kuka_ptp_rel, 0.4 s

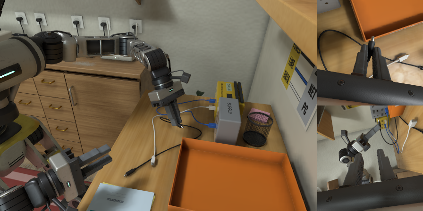R joints 35 49 -59 121 99 -6 45, 416 -2 140, 42 91 0, 0 0 -100, 26. L joints 74 59 -70 107 72 -73 27, 519 242 110, 44 -17 -88, -35 -94 0, 10. Torso joints 342. Base. Camera 695 -318 552, -33 77 -55, 92 40 1

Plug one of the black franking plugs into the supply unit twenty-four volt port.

R: PTP_REL {A1 0.10, A2 0.00, A3 -0.10, A4 -0.02, A5 -0.08, A6 0.04, A7 0.11}
L: PTP_REL {A1 1.11, A2 -4.88, A3 0.01, A4 -8.89, A5 -9.14, A6 -6.45, A7 19.85}
L: GRIP(0.0)
